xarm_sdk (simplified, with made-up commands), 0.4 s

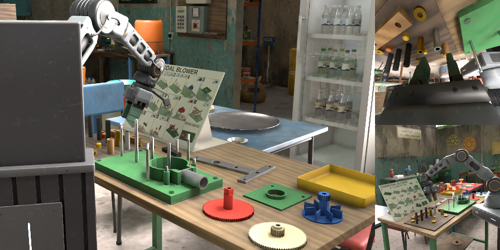R 443 -265 123, -10 40 -91, -97 -23 0, 38. Base. Camera -1087 -108 474, 95 -22 -24, -22 -97 1
arm.set_servo_cartesian([442.6, -265.3, 122.5, 179.9, 24.6, -76.5])
arm.set_gripper_position(345)
base.move(0.0, 0.0, 0.0)

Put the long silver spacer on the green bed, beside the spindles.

arm.set_servo_cartesian([440.3, -266.8, 71.3, 179.9, 24.6, -76.5])
